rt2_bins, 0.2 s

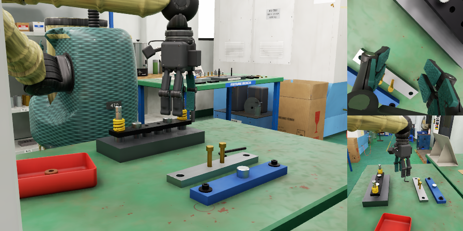R 721 -87 986, 0 0 -100, -49 87 0, 64. Base. Camera 1379 -571 1125, -80 57 -19, 58 81 0

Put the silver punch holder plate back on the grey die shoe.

0 154 135 119 129 128 201 109 128 128 128
